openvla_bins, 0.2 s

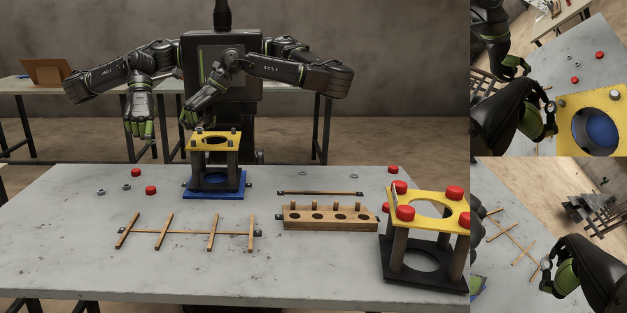R -229 -35 977, 2 92 39, 14 38 -91, 13, tips 17 27 107, 18 65 108, 6 44 65, -10 42 58, -22 41 53. L -106 -74 1068, 3 92 39, 95 -15 27, 13, tips 17 -27 107, 18 -65 108, 6 -45 64, -10 -42 57, -22 -41 52. Base. Camera 1359, -3 -92 -39

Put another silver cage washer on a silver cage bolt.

128 128 128 128 128 128 0 128 128 128 128 128 128 128 128 128 128 128 128 128 128 128 127 128 128 128 128 128 0 128 128 128 128 128 128 128 128 128 128 128 128 128 128 128 92 154 128
